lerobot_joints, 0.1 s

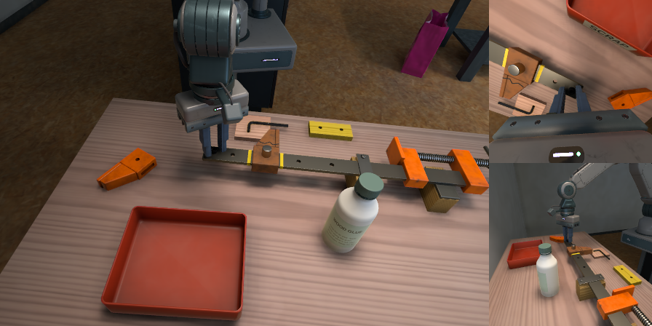R joints 7 39 -7 85 6 57 149, 630 -113 72, 0 0 -100, 27 -96 0, 20. Torso joints 467. Camera 1030 -160 475, -65 18 -74, 20 98 5
{"j1.pos": 6.6, "j2.pos": 39.1, "j3.pos": -7.2, "j4.pos": 84.6, "j5.pos": 5.8, "j6.pos": 56.6, "j7.pos": 148.7, "grip.pos": 18, "t1.pos": 467.0}

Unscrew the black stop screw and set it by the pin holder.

{"j1.pos": 6.6, "j2.pos": 39.1, "j3.pos": -7.2, "j4.pos": 84.6, "j5.pos": 5.8, "j6.pos": 56.6, "j7.pos": 148.8, "grip.pos": 8, "t1.pos": 467.0}
